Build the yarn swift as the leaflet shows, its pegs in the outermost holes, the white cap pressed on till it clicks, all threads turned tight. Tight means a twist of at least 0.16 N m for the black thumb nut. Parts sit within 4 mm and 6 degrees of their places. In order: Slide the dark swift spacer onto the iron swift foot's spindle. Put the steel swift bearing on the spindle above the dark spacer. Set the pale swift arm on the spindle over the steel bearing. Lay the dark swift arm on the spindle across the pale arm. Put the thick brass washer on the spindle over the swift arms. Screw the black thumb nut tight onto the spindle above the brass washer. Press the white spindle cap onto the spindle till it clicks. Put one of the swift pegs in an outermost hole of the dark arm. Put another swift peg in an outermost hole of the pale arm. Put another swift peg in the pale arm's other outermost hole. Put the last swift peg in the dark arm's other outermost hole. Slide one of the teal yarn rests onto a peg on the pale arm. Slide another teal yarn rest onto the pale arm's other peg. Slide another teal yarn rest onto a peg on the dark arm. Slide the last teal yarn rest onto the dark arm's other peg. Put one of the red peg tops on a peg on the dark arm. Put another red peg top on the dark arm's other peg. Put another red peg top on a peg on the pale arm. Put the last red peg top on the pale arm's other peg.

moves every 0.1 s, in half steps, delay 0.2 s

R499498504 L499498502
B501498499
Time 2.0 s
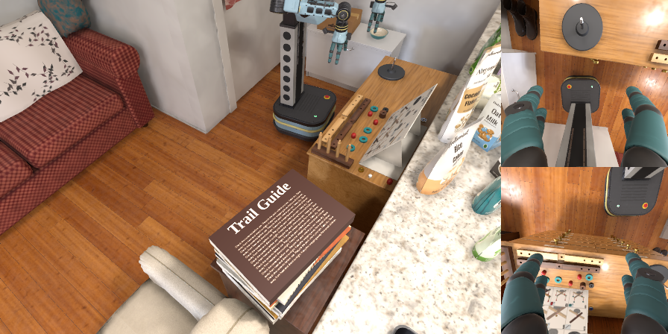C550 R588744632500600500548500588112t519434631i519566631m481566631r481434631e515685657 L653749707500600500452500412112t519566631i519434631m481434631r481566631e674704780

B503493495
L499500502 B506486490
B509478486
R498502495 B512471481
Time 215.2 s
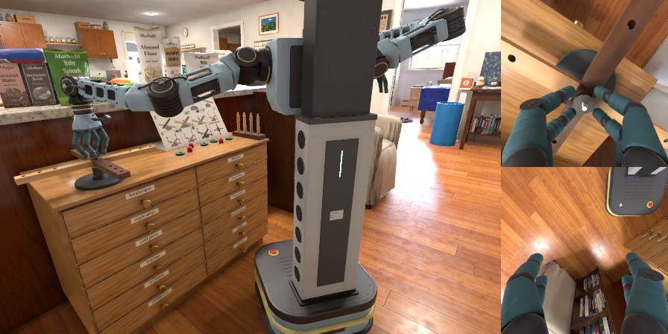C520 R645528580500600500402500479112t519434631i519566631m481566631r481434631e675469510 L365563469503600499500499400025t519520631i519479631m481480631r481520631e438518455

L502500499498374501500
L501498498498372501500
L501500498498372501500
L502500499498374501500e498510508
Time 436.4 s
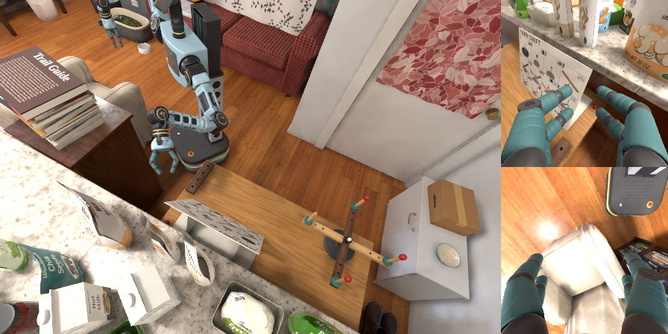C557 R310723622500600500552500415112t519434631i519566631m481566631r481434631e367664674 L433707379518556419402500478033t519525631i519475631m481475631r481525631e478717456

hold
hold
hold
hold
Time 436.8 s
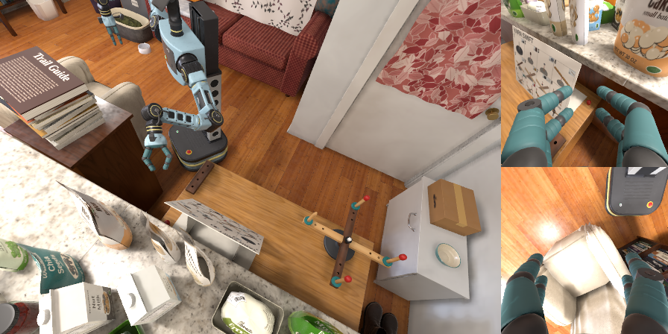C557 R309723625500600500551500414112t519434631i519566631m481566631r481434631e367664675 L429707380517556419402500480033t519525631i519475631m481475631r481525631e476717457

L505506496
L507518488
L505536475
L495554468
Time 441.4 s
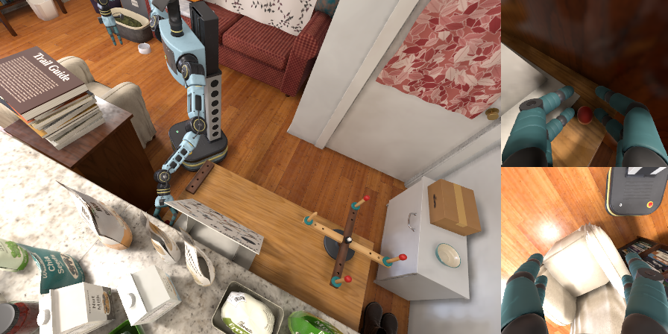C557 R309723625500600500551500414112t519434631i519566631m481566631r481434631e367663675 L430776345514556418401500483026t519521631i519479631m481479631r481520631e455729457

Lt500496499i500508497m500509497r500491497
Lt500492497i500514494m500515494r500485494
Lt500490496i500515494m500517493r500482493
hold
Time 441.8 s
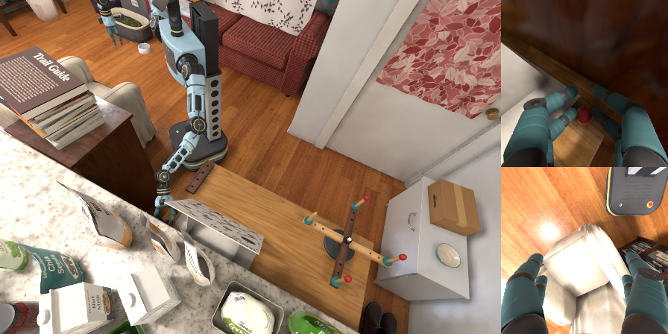C557 R309723625500600500551500414112t519434631i519566631m481566631r481434631e367663675 L430776345514556418401500483011t519516630i519488629m481482631r481518631e455729457

Lt500498500i500504499m500515495r500484494
Lt500507504i500487506m500501501r500500501
hold
L502490501i500489504r500499500
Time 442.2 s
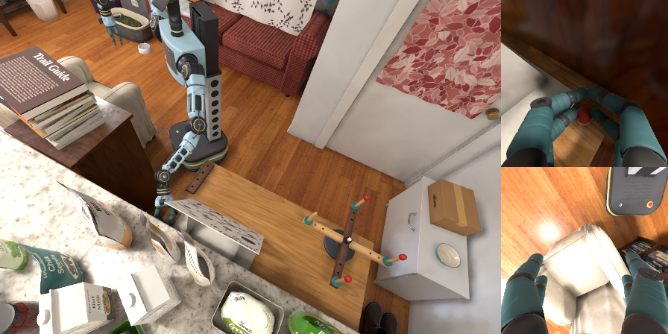C557 R309723625500600500551500414112t519434631i519566631m481566631r481434631e367663675 L430776345514556418401500483002t519512629i519494627m481482631r481518631e455729457

L502476501m500503500
L499466506r500497499
L491466516
L482468531m500504499
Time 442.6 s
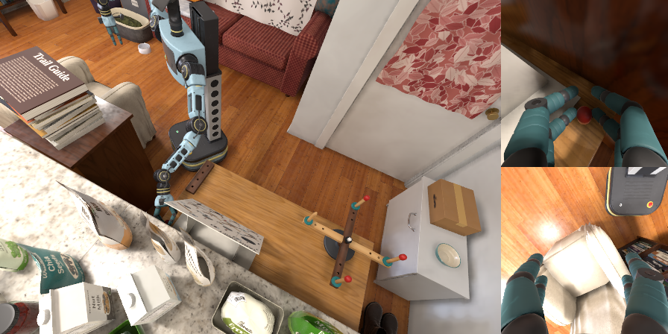C557 R309723625500600500551500414112t519434631i519566631m481566631r481434631e367663675 L430772345514556418401500483017t519517631i519483631m481481632r481519632e457728457

L475468553r500496499e537518520
L471462576e540536536
L475450594m500504498e538550551
L491436603500498500500m500505498r500495499e542542551
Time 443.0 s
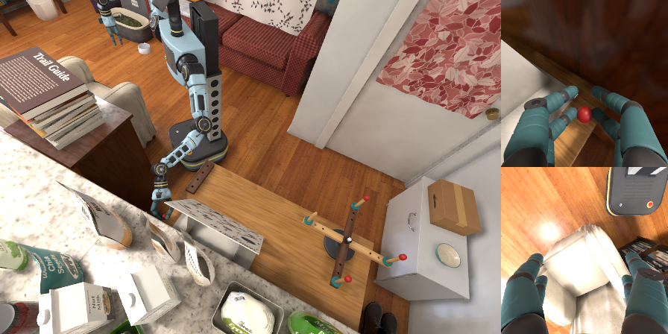C557 R309723625500600500551500414112t519434631i519566631m481566631r481434631e367664675 L426767354513556418401500484017t519517631i519483631m481481632r481519632e464731460

L511426603500494500500r500495498
L533420596500490500500
L552416587500490500500
L567414577500488500500m500505498r500494498
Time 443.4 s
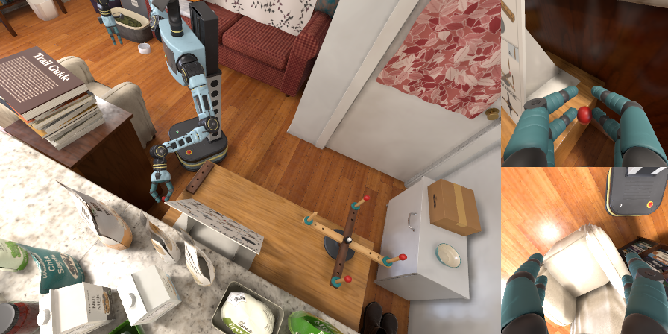C557 R309723625500600500551500414112t519434631i519566631m481566631r481434631e367664675 L427754372515556418402499482018t519517631i519483631m481482631r481518631e473737469

L580416565500488500500e547498535
L590416557501488498500m500506498e543498533
L595418551501490498500r500494498e540498536
L599420548e534504537
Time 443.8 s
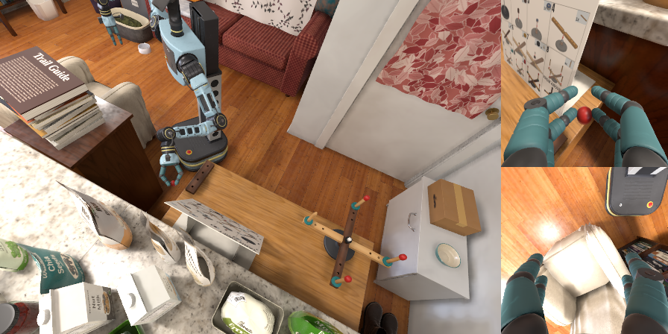C557 R309723625500600500551500414112t519434631i519566631m481566631r481434631e366664675 L440739384519556419403499477018t519517631i519483631m481482631r481518631e482737476

L602422548r500493498e529504539
L597428547m500507498e524504534
L587436546e526496531
L568450538r500493498e523494524
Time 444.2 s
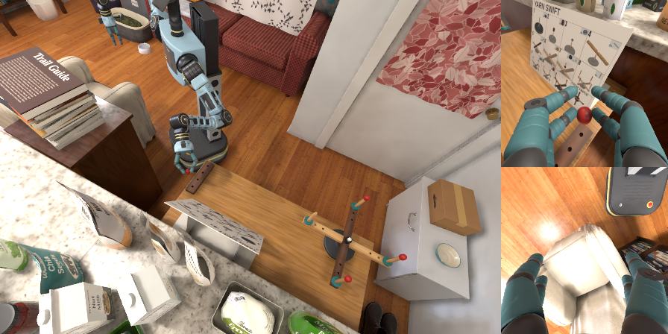C557 R309723625500600500551500414112t519434631i519566631m481566631r481434631e366664675 L458725393520556420403499475018t519517631i519483631m481482631r481518631e488738483

L551464531
L534478521r500492498
Lm500508498
hold
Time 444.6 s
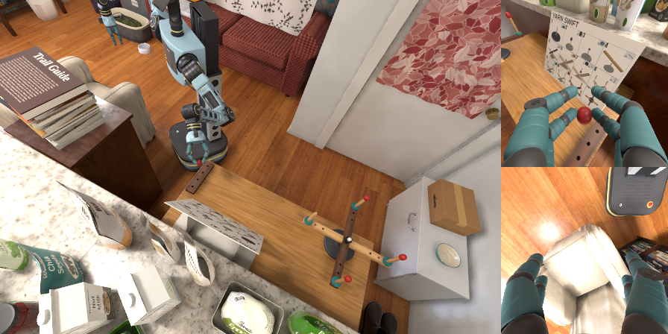C557 R309723625500600500551500414112t519434631i519566631m481566631r481434631e367664675 L468717399521556420403499474018t519517631i519483631m481482631r481518631e491738487

Lr500492498
hold
hold
Lm500509498r500491498
hold
L501500498m500509497r500491497
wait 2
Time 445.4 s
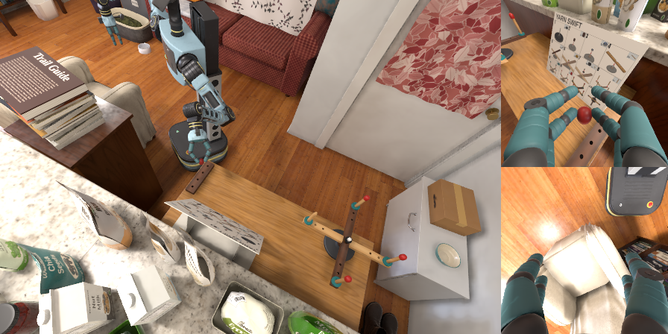C557 R309723625500600500551500414112t519434631i519566631m481566631r481434631e367664675 L468717399521556420404499474018t519517631i519483631m481482632r481518632e491738487

hold
Lm500509497r500490496
B500501500
B499502501
Lm500510496 B498503501
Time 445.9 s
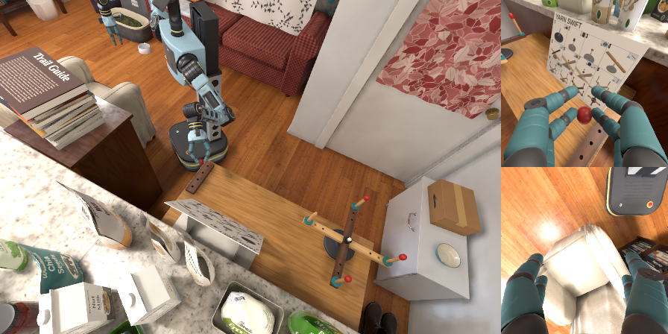C557 R309723625500600500551500414112t519434631i519566631m481566631r481434631e367664675 L468717399521556420404499474018t519517631i519483631m481482632r481518631e491738487

B497505501
B497506501
B496507502
B496508503
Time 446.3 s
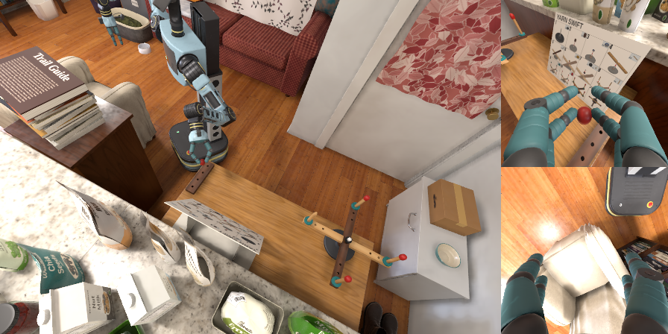C557 R311723624500600500551500414112t519434631i519566631m481566631r481434631e368664674 L471717398522556420404500473018t519517631i519483631m481482631r481518631e493738486

Lr500489496 B496509503
Lm500510497 B496509502
B495509502
Lm500511496 B495509503
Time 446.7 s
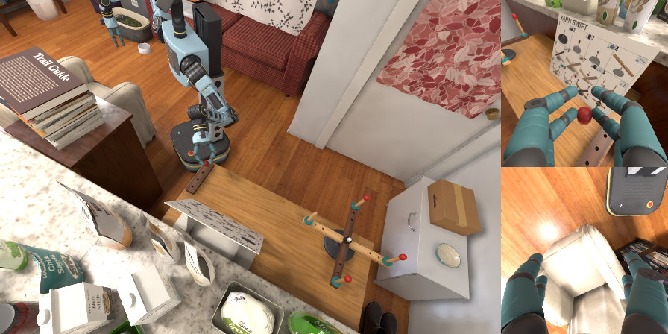C557 R314723620500600500552500415112t519434631i519566631m481566631r481434631e371664671 L475717396522556420404499473018t519517631i519483631m481482631r481518631e497738485

B496508503
B496508502
Lr500489496 B496507502
B497506502
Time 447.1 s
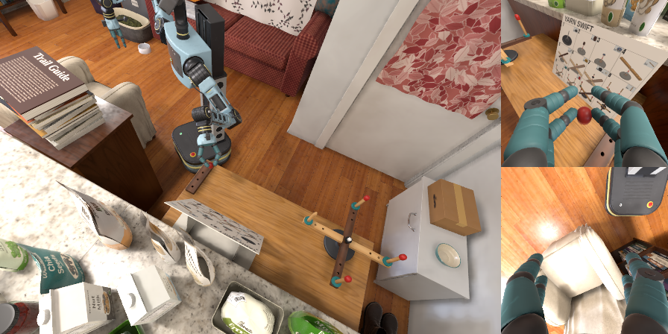C557 R317723617500600500553500415112t519434631i519566631m481566631r481434631e374664668 L480717394523556420404499472018t519517631i519483631m481482631r481518631e502738483

Lm500512496 B498505501
B498504501
Lr500488496
B499502501
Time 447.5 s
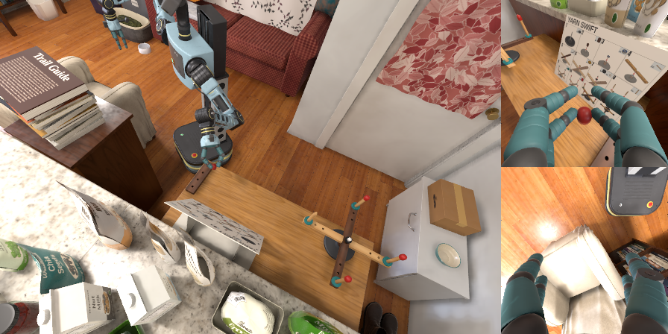C557 R319723615500600500553500415112t519434631i519566631m481566631r481434631e375664667 L483717393523556420404499472018t519517631i519483631m481482631r481518631e504738482

B496509502
B489521506
B482533509
B477543512
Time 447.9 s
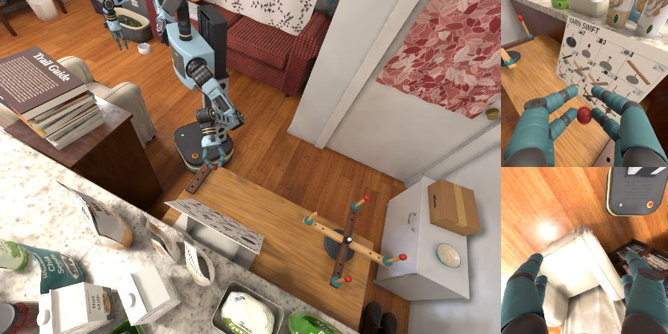C557 R320724614500600499553499416112t519434631i519566631m481566631r481434631e379664664 L486716392524556420404500471018t519517631i519483631m481482631r481518631e509738480

Lm500513496 B474549514
B474550515
B476547513
Lr500487496 B479539511
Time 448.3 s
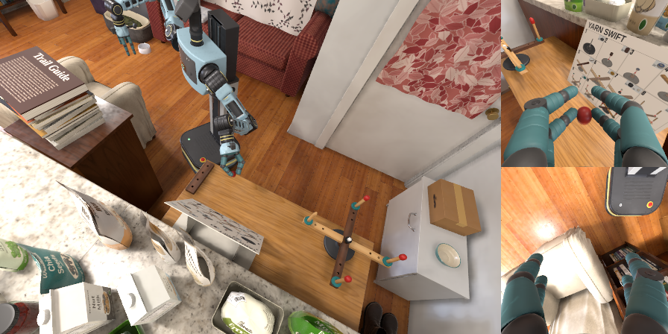C557 R339723597500600500557500418112t519434631i519566631m481566631r481434631e395664650 L513717382527556422406499467018t519517631i519483631m481482631r481518631e533738471

B485528508
B492515504
Lr500487495
hold
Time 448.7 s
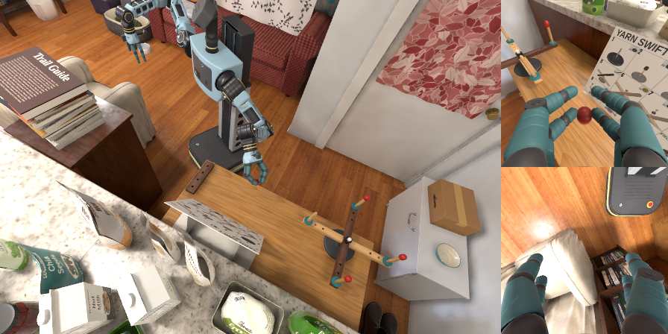C557 R354722585499600500559500419112t519434631i519566631m481566631r481434631e406664641 L535718376529556422406499465018t519517631i519483631m481482631r481518631e548738466

hold
Lr500487495
Lm500514495
hold
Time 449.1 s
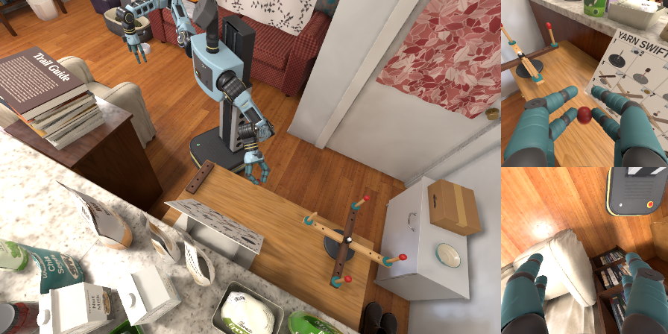C557 R353723586500600500559500419112t519434631i519566631m481566631r481434631e405664641 L533717376529556422407500465018t519517631i519483631m481482631r481517631e548738466

hold
L502498501
L513498501
L531498499
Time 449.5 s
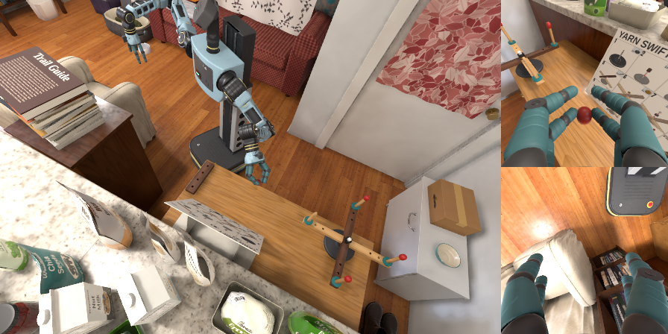C557 R353723586500600500559500419112t519434631i519566631m481566631r481434631e405664641 L534717376529556422407499465018t519517631i519483631m481482631r481517631e548738466

L556500499500496500500r500486495
L576504499500490500500
L599508498500484500500m500515495e507502520
L616510498500480500500e510498519
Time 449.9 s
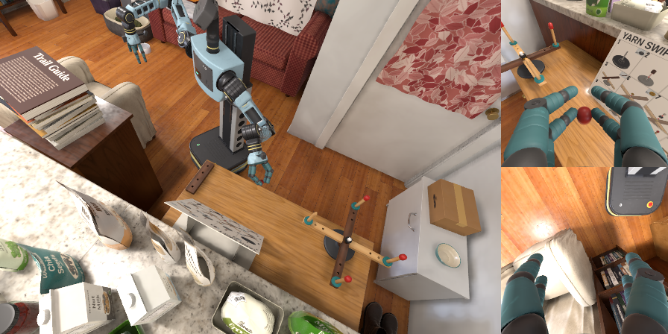C557 R353723586500600500559500419112t519434631i519566631m481566631r481434631e405664641 L540717375530556423407499463018t519517631i519483631m481482631r481517631e548739468

L625506497499478497500e511494513
L631504495499476497500e510492503
L630500488499476497500m500515494e511484492
L629498478498476499500r500486494e512476479
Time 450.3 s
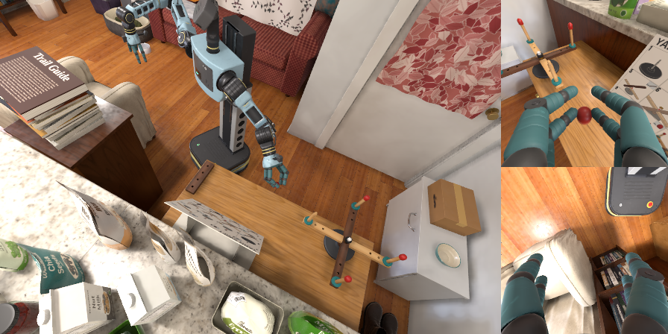C557 R353723586500600500559500419112t519434631i519566631m481566631r481434631e405664641 L561719374539556427412499453018t519517631i519483631m481482631r481517631e549738470

L623494464498476499500e513466464
L618494449499478497500e514458451
L607492432499480497500e511446435
L592492417499486497500e506436428
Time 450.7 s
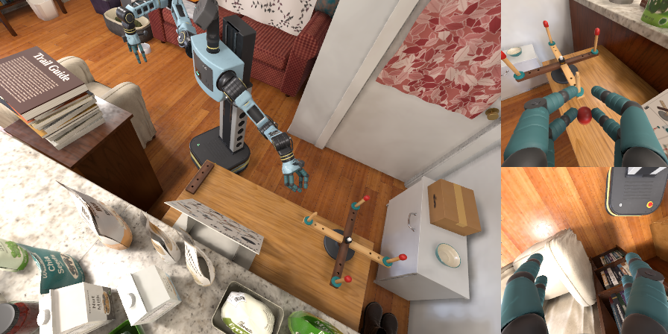C557 R353723586500600500559500419112t519434631i519566631m481566631r481434631e405664641 L584718369549556433420499441018t519517631i519483631m481483631r481518631e552733465

L571494409e500432427
L552496410499496497500r500485495e493430430
L537498426
L525498443
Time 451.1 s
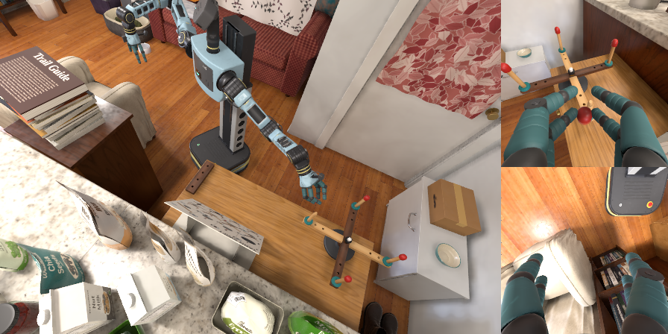C557 R353723585500600500559500419112t519434631i519566631m481566631r481434631e406664641 L600718353554557438424500435018t519517631i519483631m481483631r481518631e552720451

L513498468
L505496487r500484494
hold
hold
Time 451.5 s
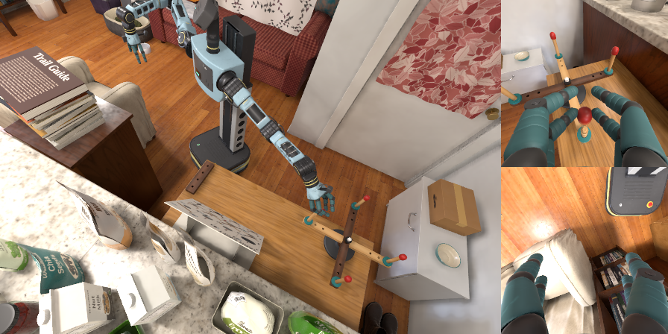C557 R353723585500600500559500419112t519434631i519566631m481566631r481434631e405664641 L605718344555556438425500434018t519517631i519483631m481483631r481518631e550714445

Lm500515494
hold
hold
Lr500483494
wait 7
L490512513r500483494
L484526521
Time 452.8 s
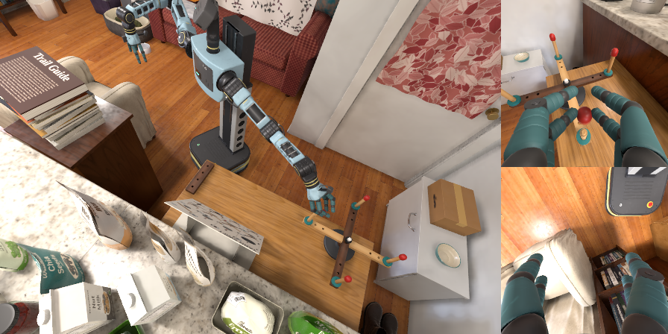C557 R353723585500600500559500419112t519434631i519566631m481566631r481434631e405664641 L605718343555556438425500434018t519517631i519483631m481483631r481518631e550714445

L485532523r500482493
L488528518
L493522512
L496516507
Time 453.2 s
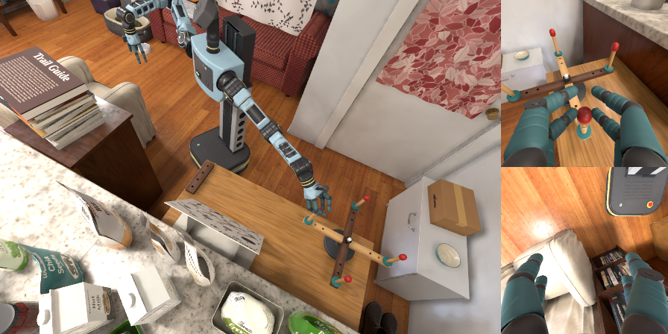C557 R353723586500600500559500419112t519434631i519566631m481566631r481434631e405664641 L602723347555556438425500434018t519517631i519483631m481483631r481517631e550720449

L498514503
L499512502
L500512500
L502514501
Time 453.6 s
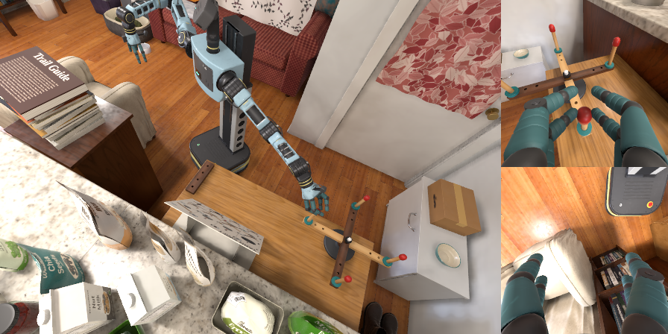C557 R353723586500600500559500419112t519434631i519566631m481566631r481434631e405664641 L602726347555556438425500434018t519517631i519483631m481483631r481517631e550722450

L501514503
L501512503
L499508502
Lm500516494
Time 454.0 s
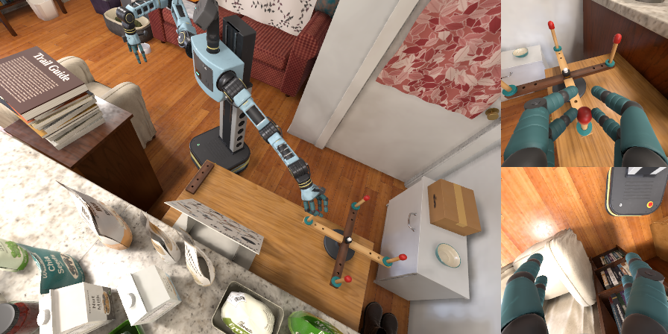C557 R353723585500600500559500419112t519434631i519566631m481566631r481434631e405664641 L602728347555556438425500434018t519517631i519483631m481483631r481517631e550723451

hold
hold
Lt500506500i500494500m500510495r500487494
Lt500510500i500490500m500504496r500493495
Lm500503496r500495495
